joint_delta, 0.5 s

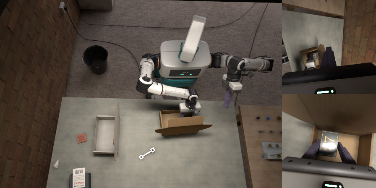R joints 124 11 -106 106 -82 73 -91, 440 15 83, 37 2 -93, 6 -100 0, 70. L joints 142 40 -83 98 -74 105 -24, 431 180 371, 57 0 -82, 82 9 57, 0. Torso joints 203. Base. Camera 834 -317 1518, -39 1 -92, 2 100 1

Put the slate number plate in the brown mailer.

R448482452525422453559490 L500500500501500500500501 B500500500
